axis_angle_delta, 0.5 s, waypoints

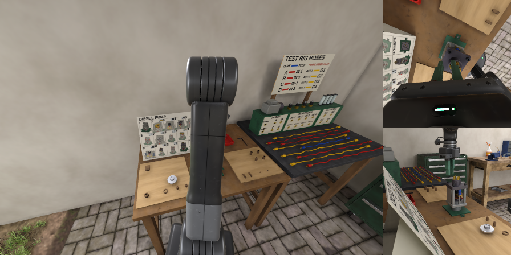R 525 -39 209, 0 0 -100, -65 -76 0, 19. Base. Camera -80 11 700, 83 11 -55, 13 -99 0

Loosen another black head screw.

position: 0.7 -1.7 -0.6; rotation: 0.00 -0.01 -1.00 59.7
base: 0.0 0.0 0.0
